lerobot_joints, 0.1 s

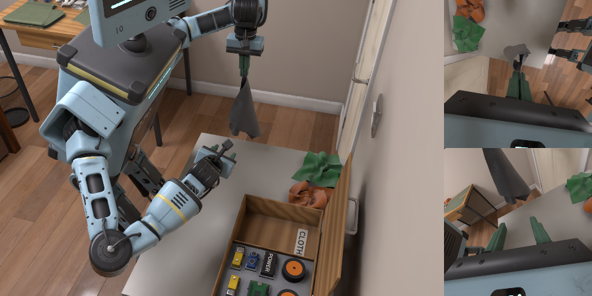R joints 72 54 -65 129 97 -37 -19, 367 -40 194, 2 91 -42, 96 -13 -24, 50. L joints 118 45 -63 122 111 -108 -7, 371 180 354, 1 -9 -100, -100 -1 -1, 2. Torso joints 438. Base. Camera 643 -932 1096, -22 69 -69, 96 29 -2
{"right_j1.pos": 71.9, "right_j2.pos": 53.8, "right_j3.pos": -65.2, "right_j4.pos": 129.3, "right_j5.pos": 97.0, "right_j6.pos": -37.4, "right_j7.pos": -19.5, "right_grip.pos": 46, "left_j1.pos": 118.2, "left_j2.pos": 45.3, "left_j3.pos": -62.9, "left_j4.pos": 122.5, "left_j5.pos": 111.0, "left_j6.pos": -108.2, "left_j7.pos": -7.2, "left_grip.pos": 2, "t1.pos": 438.0, "forward.pos": 0.0, "left.pos": 0.0, "turn_left.pos": 0.0}

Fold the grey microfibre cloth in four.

{"right_j1.pos": 63.0, "right_j2.pos": 53.1, "right_j3.pos": -62.3, "right_j4.pos": 126.5, "right_j5.pos": 104.8, "right_j6.pos": -31.7, "right_j7.pos": -38.3, "right_grip.pos": 46, "left_j1.pos": 118.2, "left_j2.pos": 45.3, "left_j3.pos": -62.9, "left_j4.pos": 122.4, "left_j5.pos": 111.0, "left_j6.pos": -108.2, "left_j7.pos": -7.2, "left_grip.pos": 0, "t1.pos": 438.0, "forward.pos": 0.0, "left.pos": 0.0, "turn_left.pos": 0.0}
